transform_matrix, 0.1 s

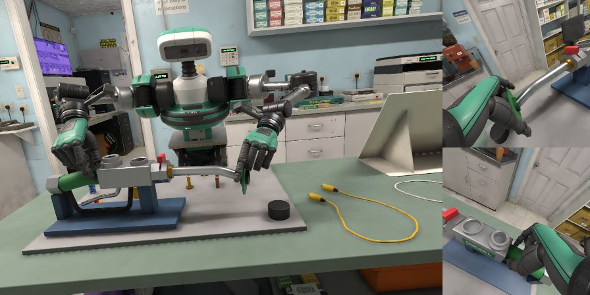R 656 -198 145, 0 26 -96, 100 -1 -1, 19, tips 16 22 124, 16 68 125, 7 45 63, -10 43 56, -22 41 51. L 673 153 106, 23 -42 -88, -90 24 -35, 66, tips 15 8 124, 15 -102 125, 6 -43 75, -10 -40 66, -22 -39 60. Base. Camera 1233 111 329, -97 0 -26, 2 100 -9
right matrix: 0.015 1.000 -0.005 0.656 0.965 -0.013 0.263 -0.198 0.263 -0.009 -0.965 0.145; gripper: 0.019; thumb: 0.016 0.022 0.124; index: 0.016 0.068 0.125; middle: 0.007 0.045 0.063; ring: -0.010 0.043 0.056; little: -0.022 0.041 0.051
left matrix: -0.359 -0.905 0.229 0.673 -0.877 0.243 -0.415 0.153 0.320 -0.350 -0.880 0.106; gripper: 0.066; thumb: 0.015 0.008 0.124; index: 0.015 -0.102 0.125; middle: 0.006 -0.043 0.075; ring: -0.010 -0.040 0.066; little: -0.022 -0.039 0.060
base: 0.000 0.000 0.000

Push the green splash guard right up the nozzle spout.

right matrix: 0.016 1.000 -0.004 0.656 0.965 -0.014 0.263 -0.198 0.263 -0.008 -0.965 0.143; gripper: 0.004; thumb: 0.017 0.036 0.122; index: 0.017 0.055 0.121; ring: -0.010 0.042 0.056; little: -0.021 0.041 0.051
left matrix: -0.319 -0.908 0.271 0.676 -0.924 0.234 -0.303 0.156 0.212 -0.347 -0.914 0.104; little: -0.021 -0.039 0.059
